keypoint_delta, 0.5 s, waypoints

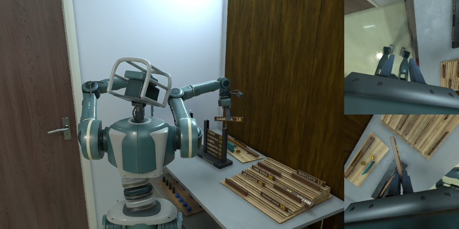R 319 588 1671, 18 98 -4, -19 -1 -98, 7. L -144 549 1634, 0 100 0, 100 0 2, 36. Base. Camera 918, 0 32 95, 100 1 0

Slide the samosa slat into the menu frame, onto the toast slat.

R469515622493500461471500491 L500500499 B500499500
